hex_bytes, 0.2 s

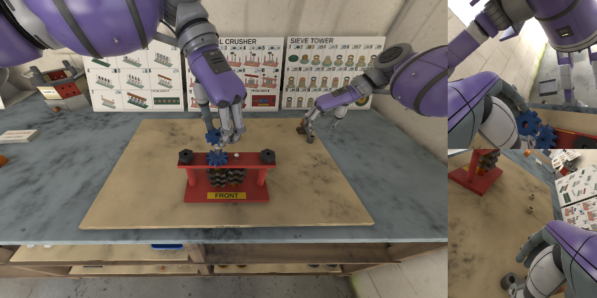R 317 325 425, 1 100 0, -99 1 17, 34, tips 15 23 124, 24 71 125, 6 72 125, -10 40 66. L -12 197 243, -1 100 -2, -64 1 76, 35, tips 14 -22 124, 24 -72 125, 7 -73 125, -10 -42 56. Base. Head 0 45. Camera 406, 0 71 71, 100 0 0

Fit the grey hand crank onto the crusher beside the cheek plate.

800800800800800800A628008008008008008008008008008008008006BF7128EE7FB80D9FFCA78117FA8038017F28028008008008007F4801800800800800800
